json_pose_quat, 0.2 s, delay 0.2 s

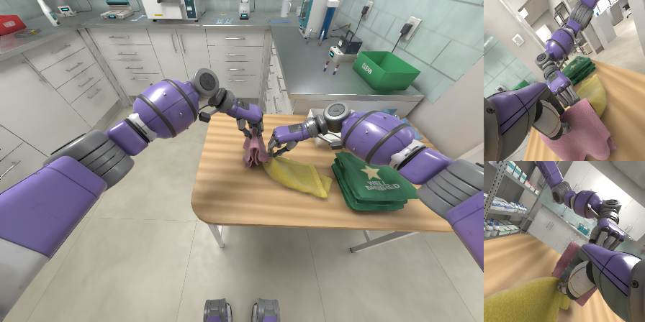R 536 -111 875, 0 36 -93, 0 93 36, 0, tips 15 39 123, 17 56 125, 7 45 63, -10 43 56. L 570 -42 930, 6 -21 -98, 3 98 -21, 0, tips 15 -37 123, 16 -58 125, 6 -45 62, -10 -43 56. Base. Head 0 52. Camera 161 0 1308, 62 0 -78, 0 -100 0
{"right": {"position": [0.536, -0.111, 0.875], "rotation": [0.002, 0.001, 0.984, 0.181], "gripper": 0.000, "thumb": [0.015, 0.039, 0.123], "index": [0.017, 0.056, 0.125], "middle": [0.007, 0.045, 0.063], "ring": [-0.010, 0.043, 0.056]}, "left": {"position": [0.570, -0.042, 0.930], "rotation": [0.032, 0.013, 0.994, -0.106], "gripper": 0.000, "thumb": [0.015, -0.037, 0.123], "index": [0.016, -0.058, 0.125], "middle": [0.006, -0.045, 0.062], "ring": [-0.010, -0.043, 0.056]}, "base": [0.000, 0.000, 0.000], "head": [-0.002, 0.902]}

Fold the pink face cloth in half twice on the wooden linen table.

{"right": {"position": [0.536, -0.111, 0.877], "thumb": [0.016, 0.049, 0.119], "index": [0.018, 0.044, 0.120]}, "left": {"position": [0.570, -0.042, 0.933], "rotation": [0.032, 0.013, 0.994, -0.108], "thumb": [0.016, -0.048, 0.120], "index": [0.018, -0.047, 0.121], "middle": [0.006, -0.044, 0.063], "ring": [-0.010, -0.042, 0.056]}}
